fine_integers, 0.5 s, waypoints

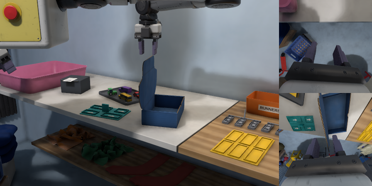R 325 -386 270, 0 0 -100, -21 -98 0, 40. L 403 227 183, 30 -30 -91, -71 -71 0, 50. Base. Camera -795 -414 431, 96 5 -28, 5 -100 -1
32506,-38596,26951,31217,-3324,48,4019,40297,22723,18286,26933,-11191,6011,5049,0,0,0

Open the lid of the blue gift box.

32803,-38787,20661,31198,-3459,56,4019,40288,22694,18282,26931,-11188,6007,5049,0,0,0
